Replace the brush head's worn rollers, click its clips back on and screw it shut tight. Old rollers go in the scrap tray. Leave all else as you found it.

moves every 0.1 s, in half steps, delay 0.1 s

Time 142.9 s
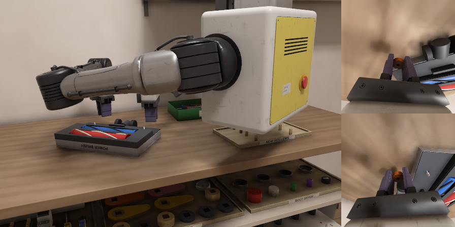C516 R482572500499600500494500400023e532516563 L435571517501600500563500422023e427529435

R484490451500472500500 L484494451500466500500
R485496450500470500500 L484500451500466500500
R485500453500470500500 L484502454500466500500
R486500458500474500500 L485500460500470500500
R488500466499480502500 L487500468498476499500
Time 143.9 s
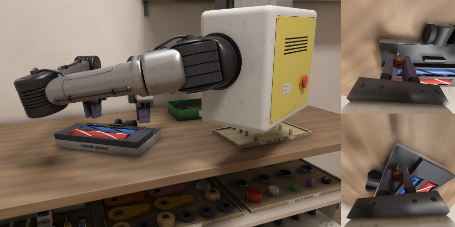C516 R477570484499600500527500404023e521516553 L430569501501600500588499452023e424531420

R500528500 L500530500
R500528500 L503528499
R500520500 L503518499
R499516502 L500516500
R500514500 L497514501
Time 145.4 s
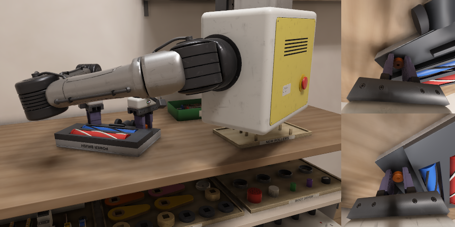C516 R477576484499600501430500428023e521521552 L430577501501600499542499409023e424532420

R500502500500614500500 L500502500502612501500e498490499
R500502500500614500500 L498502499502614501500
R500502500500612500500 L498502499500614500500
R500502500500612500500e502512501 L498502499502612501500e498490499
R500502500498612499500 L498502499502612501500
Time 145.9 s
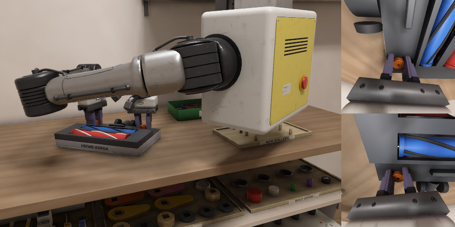C516 R477576484500600501406500534023e521525552 L430577501500600499435500424023e423530420

R500502500500612500500 L498502499500612500500
R500502500500614500500 L498502499500612500500
R500502500500614500500e502512501 L498502499502612501500e498488499
R500502500500612500500 L498502499502612501500
R500502500500612500500 L498502499502612501500
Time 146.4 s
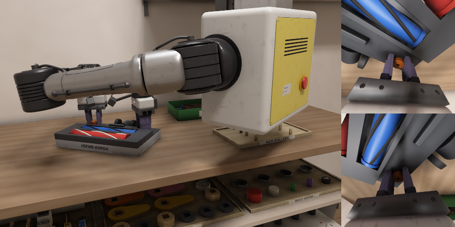C516 R477577484501600500481500598023e522529552 L430577501500600500402500518023e423527420

R500502500500612500500 L498502499502610501500
R500502500500612500500e503514499 L498502499502610501500
R500502500500614500500 L498502499502612501500
R500502500500614500500 L498502499502612501500e499490502
R500502500500612500500 L498502499502612501500
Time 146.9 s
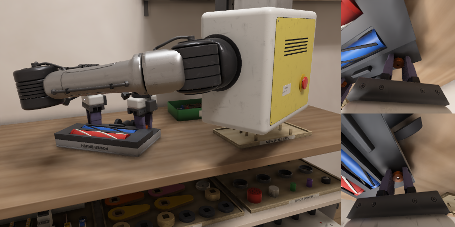C516 R477577484501600500575500566023e523533552 L430577501500600500465500594023e423526420

R500502500500612500500 L498502499502612501500
R500502500500604500500 L498502499502612501500
R500502500500566500500 L498502499502612501500e499492502
R500502500500526500512e500500500 L498502499502606501512
L497502501501566498500
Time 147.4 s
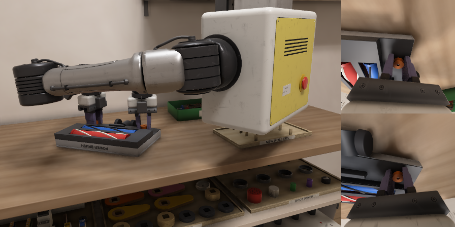C516 R477577484500600499600500502023e524537552 L430577501500600500554500584023e423525420

L497502501501524498500
hold
L500500500
hold
R500500500
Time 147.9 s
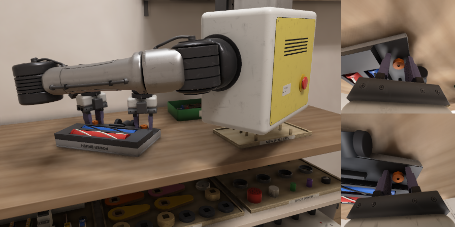C516 R477577484500600499600500501035e523537552 L430577501501600500569499572035e423524420

hold
hold
L500500500500454500500
R500500500500492500500 L500500500500408500500
R500500500500454500500 L500500500500390500500
R500500500500412500500 L500502500500388500500
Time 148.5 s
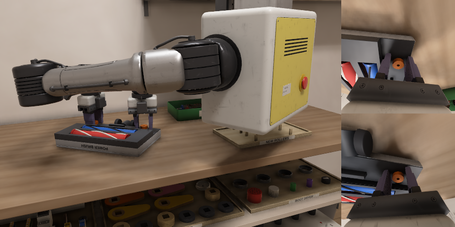C516 R477577484500600499599500515035e523536552 L430577501500600501523499597035e423525420

R500500500500392500500 L500502500500388500500e501502503
R500500500500390500500 L500500500500388500500
R500500500500388500500 L500498500500388500500
R500500500500388500500 L502500501498388499500
R500500500500388500500e496478502 L502502501498388499500e502504501
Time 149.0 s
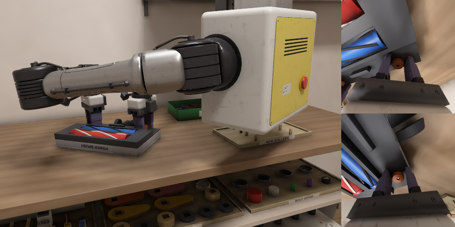C516 R477577484501600500539500592035e523532552 L430577501499600500428499569035e423527420

R500500500500388500500 L500502500500388500500
R500500500500388500500 L498500499500388500500
R500500500500388500500 L498500499500388500500e501504503
R500500500500388500500 L500500500500388500500
R500500500500388500500 L500498500500388500500
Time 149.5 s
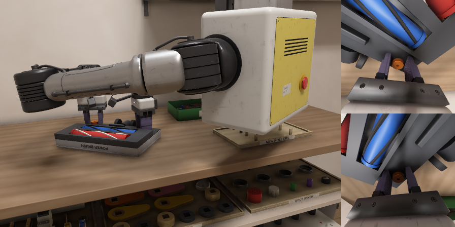C516 R477577484501600500441500580035e522528552 L430577501499600499404499473035e423528420

R500500500500388500500e499484502 L500500500500388500500
R500500500500388500500 L500500500500388500500
R500500500500388500500 L500502500501388498500e501508498
R500500500500388500500 L500502500500388500500
R500500500500388500500 L500500500500388500500
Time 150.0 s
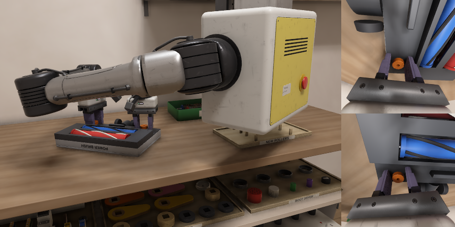C516 R477577484500600501401500490035e521524552 L430577501500600499474499403035e424531420

R500500500500388500500 L502500501500388500500e501506498
R500500500500388500500 L500500500500388500500
R500500500500388500500e501484503 L500498500500388500500
R500500500500388500500 L500500500500388500500
R500500500500388500500 L500500500500396500500
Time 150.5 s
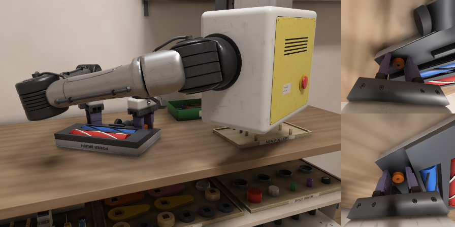C516 R477577484500600500458500409035e521521552 L430577501500600500570499429035e424533420

R500500500500388500500 L500502500500434500500
R500500500500396500500
R500500500500434500500
hold
hold
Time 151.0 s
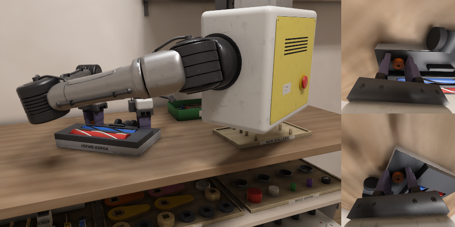C516 R477577484500600500527500404035e521520552 L430577501501600500587499452035e424535420

R500500500500500500465 L500500500500500500465
hold
hold
hold
hold
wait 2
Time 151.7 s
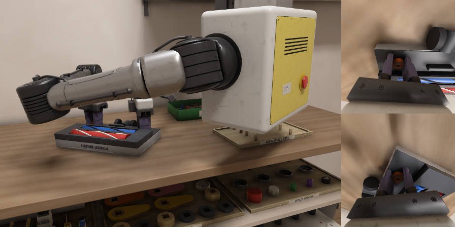C516 R477577484500600500527500404025e521520552 L430577501501600500587499452025e424534420

hold
R500500500500546500500
R500500500500592500500e500502500 L500500500500508500500
R500500500500612500500 L500500500500546500500e497490501
R500500500500612500500 L500500500500586500500
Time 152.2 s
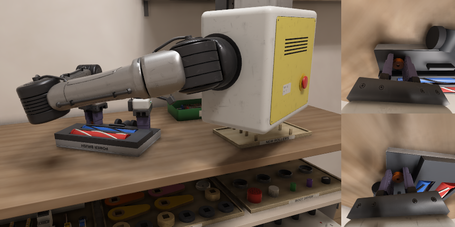C516 R477577484500600500474500403025e521521552 L430577501501600499580499440024e424534420

R500500500500612500500 L500500500500606500500
R500500500500612500500 L500500500500612500500
R500500500500612500500e500506500 L500500500500612500500e498488499
R500500500500612500500 L500500500500612500500
R500500500500612500500 L499500502500612500500
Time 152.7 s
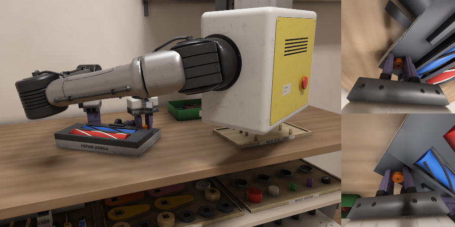C516 R477577484500600500404500473025e521523552 L430577501500600499491499400024e424531420

R500500500500612500500 L499500502500612500500e498490499
R500500500500612500500 L499500502500612500500
R500500500500612500500 L499500502500612500500
R500500500500612500500e500508500 L499500502500612500500e498486499
R500500500500612500500 L499500502500612500500
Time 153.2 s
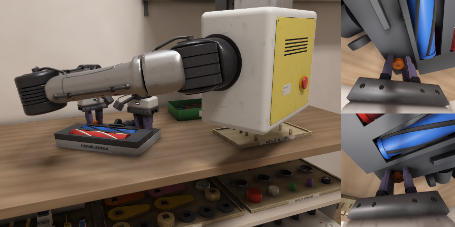C516 R477577484501600500428500569025e522527552 L430577501499600499410499457024e423529420

R500500500500612500500 L499500502500612500500
R500500500500612500500 L499500502500612500500
R500500500500612500500 L499500502500612500500
R500500500500612500500 L499500502500612500500e499490502
R500500500500612500500e501510498 L499500502500612500500
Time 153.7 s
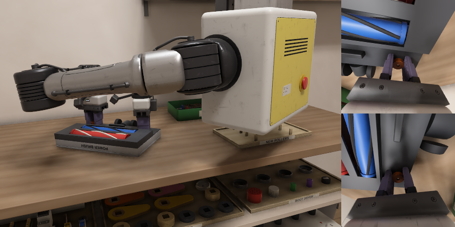C516 R477577484500600500512500599025e522530552 L430577501499600500412499547024e423528420

R500500500500612500500 L499500502500612500500
R500500500500612500500 L499500502500612500500
R500500500500612500500 L499500502500612500500
R500500500500612500500 L499500502500612500500
R500500500500604500500e502514497 L499500502500612500500e499490502
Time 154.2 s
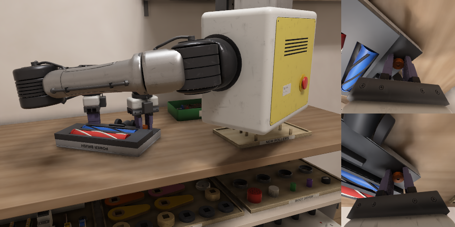C516 R477577484500600500595500530025e523536552 L430577501500600501506499600024e423526420

R500500500500566500500 L499500502500612500500
R500500500498524499510 L500500500500606500510
L500500500500566500500
R500500500500500500500 L500500500500524500500
hold
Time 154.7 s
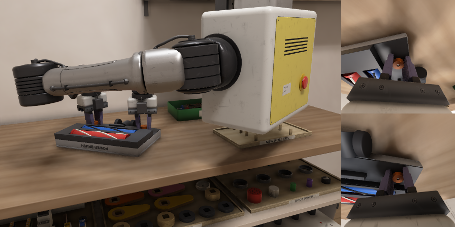C516 R477577484500600499600500501028e524537552 L430577501500600501569499572033e423525420

L500500500
hold
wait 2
L500500500500454500500
R500500500500492500500 L500500500500408500500e500502500
R500500500500454500500 L500500500500390500500
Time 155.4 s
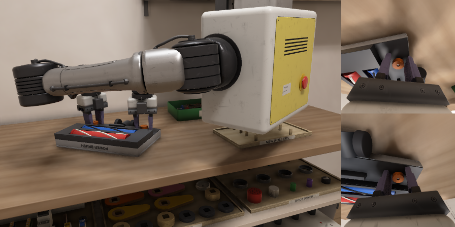C516 R477577484500600499600500502035e524537552 L430577501500600501551499586034e423525420

R500500500500414500500 L500500500500388500500
R500498500500392500500 L500500500500388500500e501502503
R500500500500388500500 L500500500500388500500
R500500500500388500500 L499498502500388500500
R500500500500388500500e496476502 L500500500501388498500
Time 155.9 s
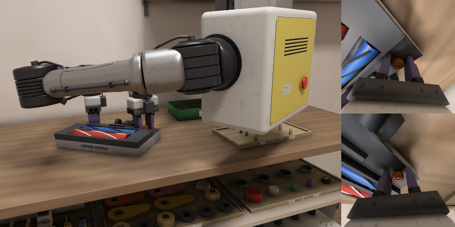C516 R477577484500600499573500569035e523534552 L430577501499600501462499593034e423526420

R500500500500388500500 L500500500501388498500e500502500
R500500500500388500500 L500500500498388499500
R500500500500388500500 L500500500498388499500
R500500500500388500500 L500500500500388500500
R500500500500388500500 L500500500500388500500e501506498
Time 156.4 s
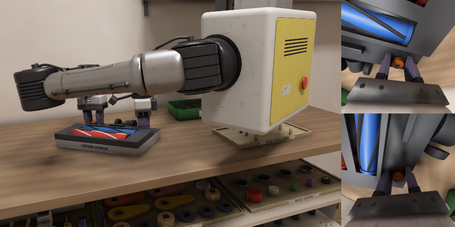C516 R477577484500600500468500595035e522528552 L430577501500600500400500504034e423528420

R500500500500388500500 L500500500500388500500
R500500500500388500500 L500500500500388500500
R500500500500388500500 L500502500500388500500e500504500
R500500500500388500500e497480501 L501500498500388500500
R500500500500388500500 L500498500500388500500
